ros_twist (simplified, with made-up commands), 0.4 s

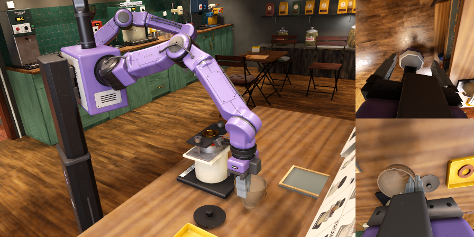R 208 -772 104, 1 0 -100, -94 -34 -1, 6. L 585 36 254, 0 0 -100, 0 -100 0, 94. Base. Camera -286 -1295 633, 46 80 -38, 85 -52 -8

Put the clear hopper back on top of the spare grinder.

right_twist: {linear: {x: 0.000, y: 0.000, z: 0.004}, angular: {x: 0.00, y: 0.00, z: 0.00}}
right_gripper: {position: 0.000}
left_twist: {linear: {x: 0.000, y: 0.000, z: 0.000}, angular: {x: 0.00, y: 0.00, z: 0.00}}
left_gripper: {position: 0.094}
cmd_vel: {linear: {x: 0.000, y: 0.000}, angular: {z: 0.000}}
